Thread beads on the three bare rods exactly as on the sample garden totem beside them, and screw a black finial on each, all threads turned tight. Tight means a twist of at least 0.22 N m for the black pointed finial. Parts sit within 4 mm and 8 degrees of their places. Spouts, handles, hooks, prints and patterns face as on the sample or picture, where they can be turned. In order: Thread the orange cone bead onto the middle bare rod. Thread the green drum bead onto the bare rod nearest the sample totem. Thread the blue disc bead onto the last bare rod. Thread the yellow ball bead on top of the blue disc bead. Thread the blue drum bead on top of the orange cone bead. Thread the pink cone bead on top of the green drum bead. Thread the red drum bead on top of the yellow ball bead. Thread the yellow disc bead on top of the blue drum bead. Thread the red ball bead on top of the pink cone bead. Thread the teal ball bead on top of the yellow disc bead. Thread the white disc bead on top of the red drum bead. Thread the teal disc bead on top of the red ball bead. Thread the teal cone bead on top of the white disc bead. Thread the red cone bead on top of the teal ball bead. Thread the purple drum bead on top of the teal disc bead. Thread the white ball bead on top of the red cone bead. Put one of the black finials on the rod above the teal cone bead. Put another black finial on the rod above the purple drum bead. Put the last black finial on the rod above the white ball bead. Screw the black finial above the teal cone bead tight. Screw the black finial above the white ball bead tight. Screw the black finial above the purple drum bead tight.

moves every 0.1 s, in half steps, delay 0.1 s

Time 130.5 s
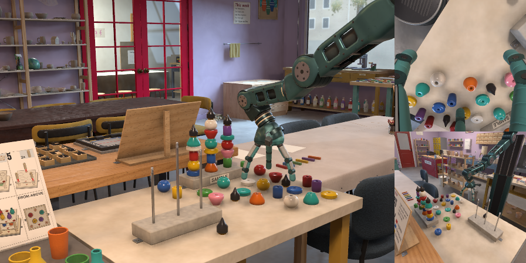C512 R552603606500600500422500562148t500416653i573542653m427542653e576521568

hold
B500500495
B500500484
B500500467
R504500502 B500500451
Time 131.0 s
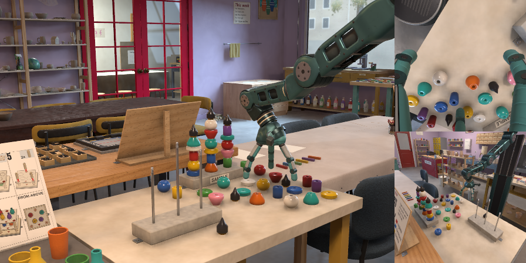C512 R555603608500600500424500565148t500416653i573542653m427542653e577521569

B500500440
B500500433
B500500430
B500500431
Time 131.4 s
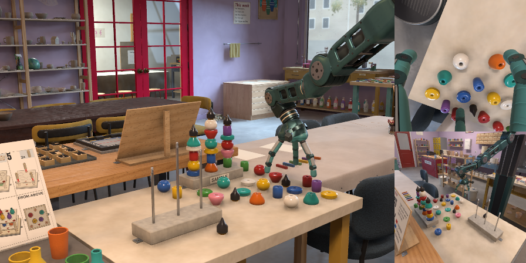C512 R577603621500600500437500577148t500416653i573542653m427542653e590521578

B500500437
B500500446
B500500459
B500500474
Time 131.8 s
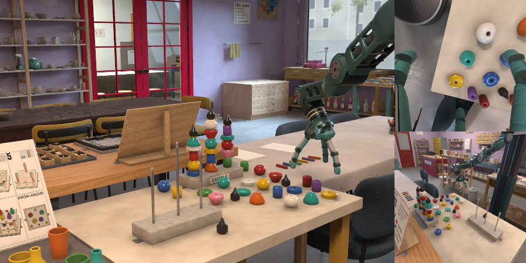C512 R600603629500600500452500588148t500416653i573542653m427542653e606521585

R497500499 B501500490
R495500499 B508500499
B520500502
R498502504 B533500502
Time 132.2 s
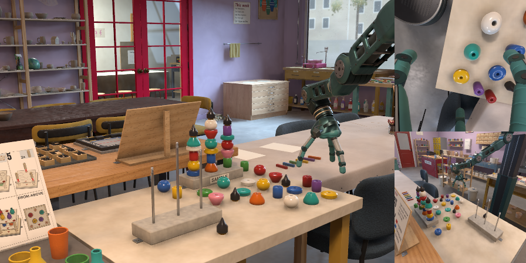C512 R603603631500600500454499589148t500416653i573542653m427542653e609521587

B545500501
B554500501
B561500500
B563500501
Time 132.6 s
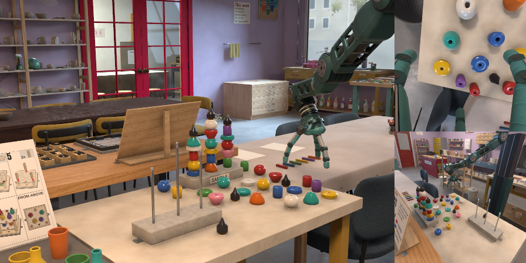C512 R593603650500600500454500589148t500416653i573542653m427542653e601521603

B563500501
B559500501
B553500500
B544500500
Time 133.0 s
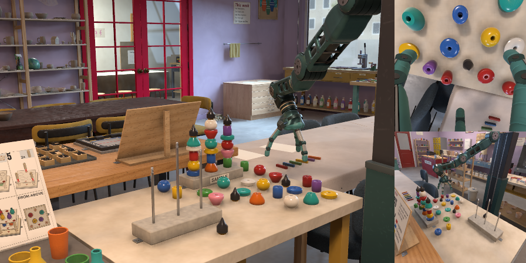C512 R580603673500600500454500589148t500416653i573542653m427542653e588521627

B532500500
B519500500
hold
hold
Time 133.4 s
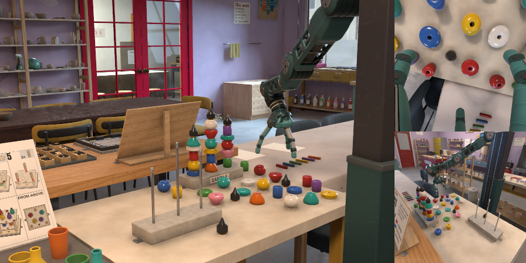C512 R574604685500600500454501589148t500416653i573542653m427542653e581521640

hold
hold
hold
hold
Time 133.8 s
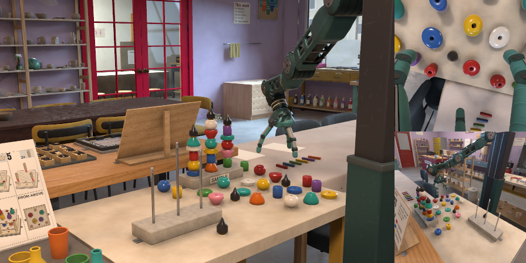C512 R575603683500600500454500589148t500416653i573542653m427542653e581521640

hold
hold
hold
hold
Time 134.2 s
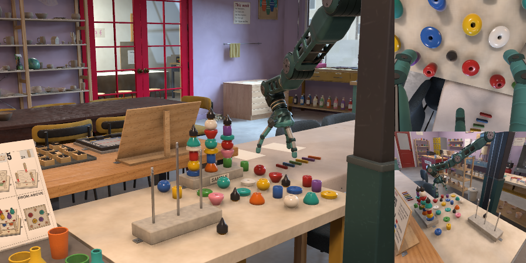C512 R575603684500600500454500589148t500416653i573542653m427542653e581521640

R498512497499486503500t500504500i497498500m503498500
R493524492500468507500t500509500i492495500m508495500
R485532481499450510500t500512500i490494500m510494500
R477532472498438513500t500510500i491495500m509495500
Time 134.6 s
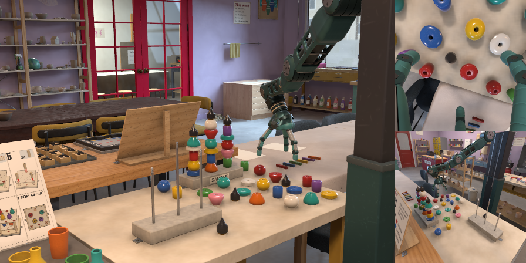C512 R574606683496600499441498580138t500422653i567539653m433539653e581523638

R467528462497432511500t500507500i491495500m509495500
R456522456496430509500t500505500i491495500m509495500
R447516447497428506500t500505500i491495500m509495500
R441510441496428505500t500506500i491495500m509495500
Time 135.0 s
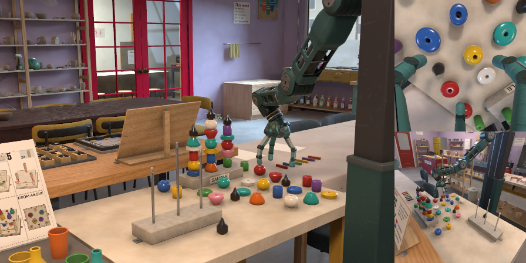C512 R566612674490599493409494541115t500432653i556532653m444532653e578534628

R441506433497430502500t500507500i497498500m503498500
R443504424498432501500t500508500i497498500m503498500
R450506416500438500500t500499500i496498500m504498500
R458506411503446501500t500510500i480489498m520489498
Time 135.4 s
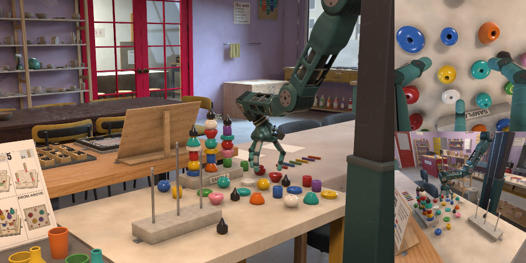C512 R554613659495599487401494491100t500441653i550529653m450529653e574544611

R470506407504454500500t500501500i499500500m501500500
R479508403506460499500t500504500i498499500m502499500
R487524408511458499500i509505500m491505500
R494540421514454501500
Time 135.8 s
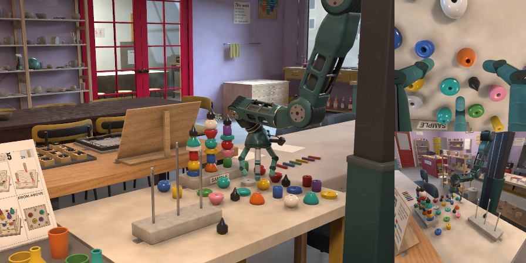C512 R548615638500600491409496458089t500443653i544525653m456525653e578553592

R500546447513460502500
R502542476508470502500
R503526494505484501500
hold
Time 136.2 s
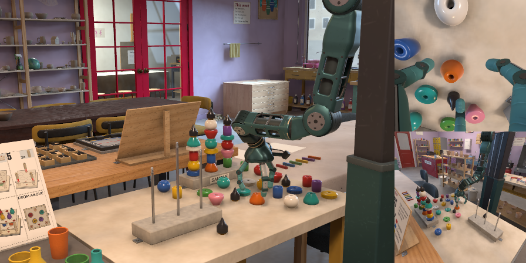C512 R548624629501600499424500435095t500444653i548528652m452528652e587557580

R498500501
hold
hold
R500500500
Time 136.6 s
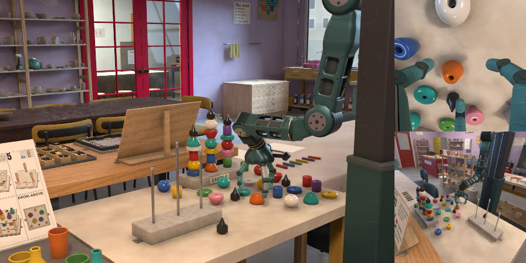C512 R548624629500600500424500434095t500444653i548528652m452528652e587557579

R501514502t500505499i495497500m505497500
R502536503t500510499i490494500m510494500
R503548501500498500500t500511499i489494500m511494500
R500544500t500512500i490494500m510494500
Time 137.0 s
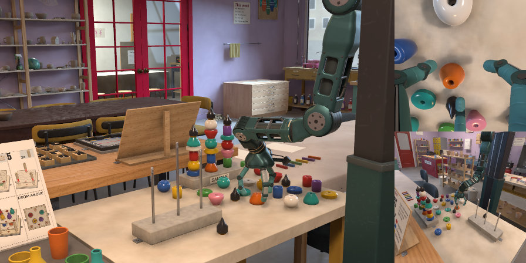C512 R548629629500600500425500434081t500451652i542524652m458524652e587557579

R500532500t500511500i490494500m510494500
R500518500t500511500i490494500m510494500
R500508500t500502500i497498500m503498500
Rt500503499i496498498m506497498
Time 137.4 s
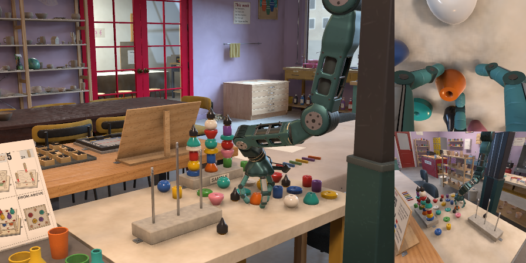C512 R548635629500600500425500434058t500462652i531518652m467519653e585556580

R502502499t500507498i494497498m510494497
R502498499i492496497
R502484499499496498500t500510498i492495498m512493497
R496464498500490500500m512493497
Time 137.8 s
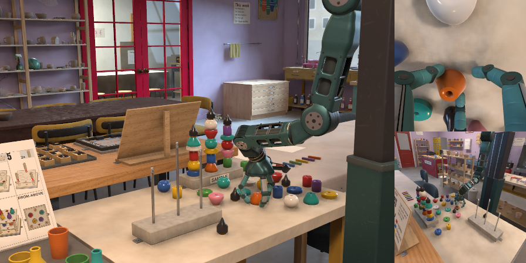C512 R548635629500600500425500434053t500462652i525514650m468519652e586556580

R491440492500480500500
R485420486500472500500
R477410481500466500500
R472412475500464500500
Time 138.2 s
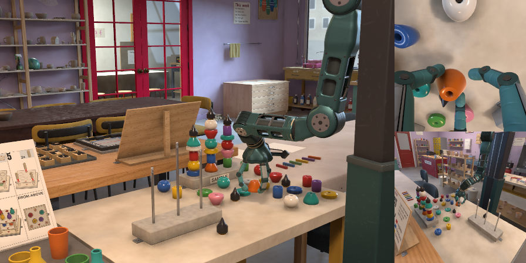C512 R546621627500600500437500422049t500463652i521512649m468519652e589557577

R467416470500462500500
R465422467498462501500
R461428465498464501500
R458432459500464500500
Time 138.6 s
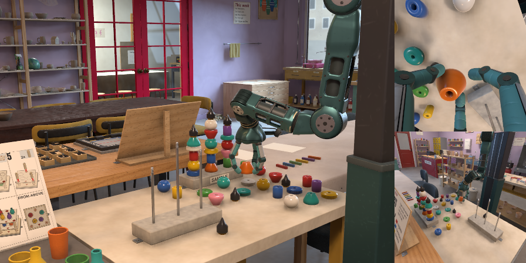C512 R539603620500600500461500408049t500463652i521512649m468519652e590557575

R455434457499462498500
R452436456497462499500
R447436456498464501500
R443438452500464500500
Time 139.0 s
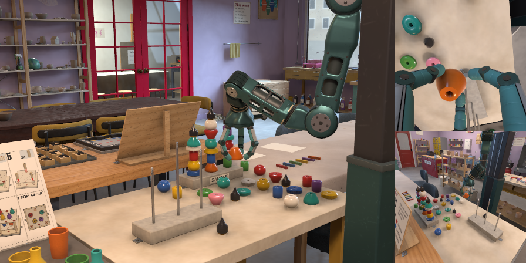C512 R529589611500600500488500401049t500463652i521512649m468519652e586557575

R439440450500464500500
R436442449498464501500
R432446449498468501500
R429452448498470501500
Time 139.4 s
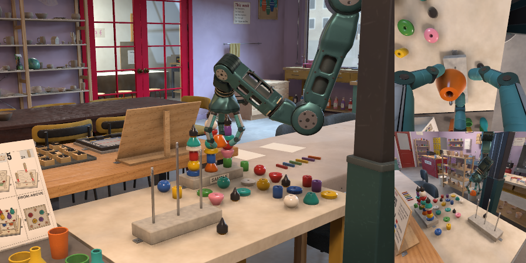C512 R516576600500600500515500401049t500463652i521512649m468519652e575555575

R424458447498472501500
R421460446500474500500
R420466444500478500500
R419474443498486501500
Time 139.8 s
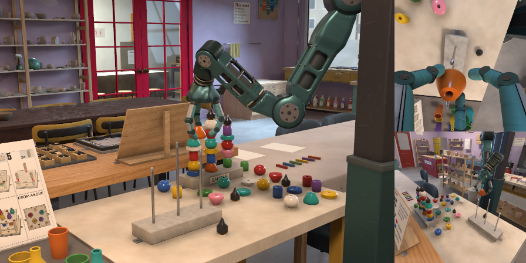C512 R499567588501600500535500406049t500463652i521512649m468519652e560549572

R433488451499498503500
R459502468501508502500
R485508486501512502500
R498504497
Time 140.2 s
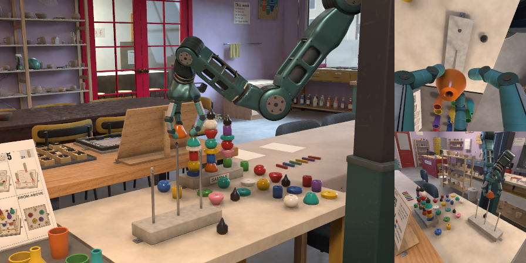C512 R487565579501600501535500406049t500463652i521512649m468519652e549543568

hold
R501500502
hold
R500504500
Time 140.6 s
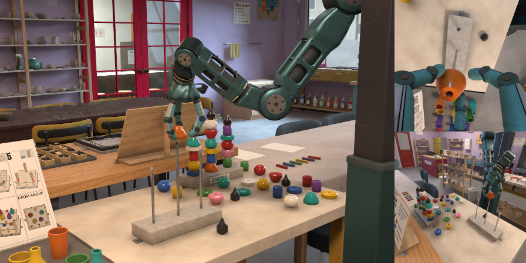C512 R487566579500600500533500406049t500463652i521512649m468519652e549542567

R500512500
R500520500
R500522500
R500526500499500503500
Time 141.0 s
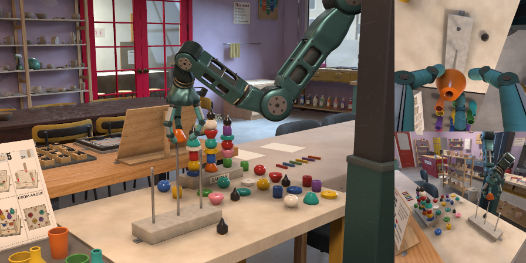C512 R487569579500600500533500406049t500463652i521512649m468519652e550543567

R502536499500500509500
R504552500504500519500
R504566500505500529500
R506574499505500534500
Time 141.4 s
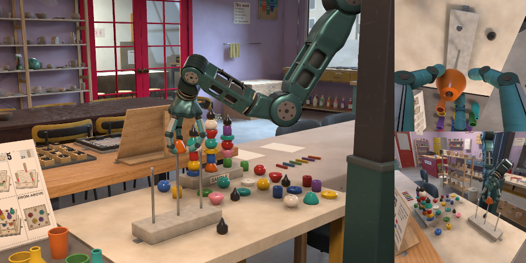C512 R487578579491600502533505406049t500463652i521512649m468519652e556547567

R506578499506500535500
R504580500506500527500
R503582501502500512500
R501582502
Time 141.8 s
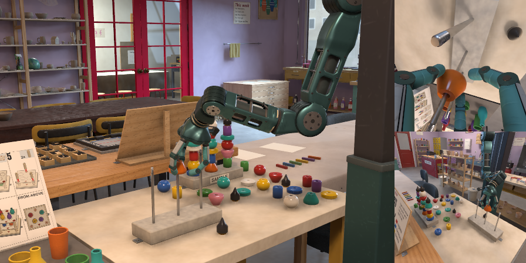C512 R487595579470595505531515406049t500463652i521512649m467519652e573554568

R501584502
R503584501
R503580501
R503568501
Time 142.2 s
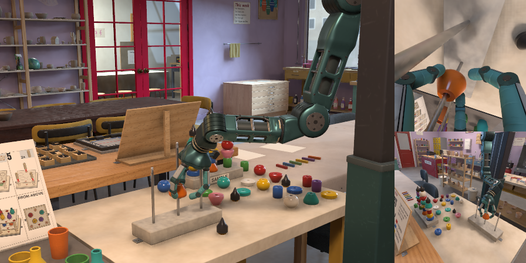C512 R487613579469595505531515406049t500463652i521512649m467519652e575555568

R501550502
R500530500
R501512502
hold
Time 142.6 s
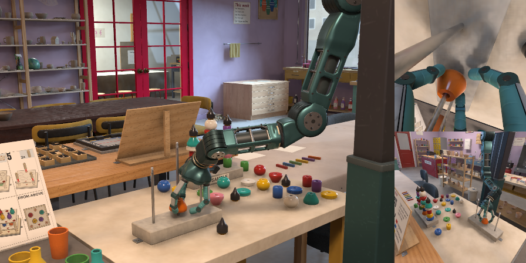C512 R487622579470595505531515406049t500463652i521512649m468519652e574554568

hold
R503500501t500507498m509494497
R506498499t500502499m503498499
R517494493500504500500t500499500m499500500
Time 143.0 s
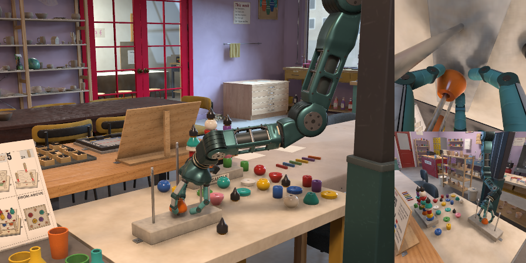C512 R487622579470595505531515406049t500463652i521512649m467519652e574554568

R531486485501510502500t500499500i501501500
R551472480501516502500t500498500i502501500m498501500
R570462485500522500500t500493500i513508502m494504500
R577452506499522498500t500491500i517510503m492505500
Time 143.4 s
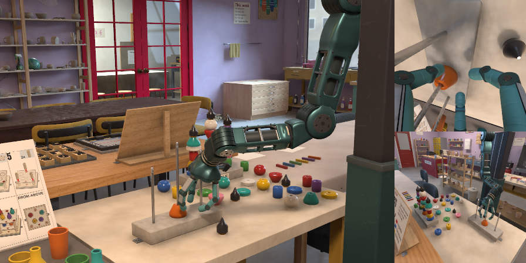C512 R496618576469595509522516404052t500461652i522513649m466519652e579556568

R577446530499520498500t500494500m494503500
R570444554499516498500i509505501
R561446571498512497500i505503500
R551450581500510496500i503502500
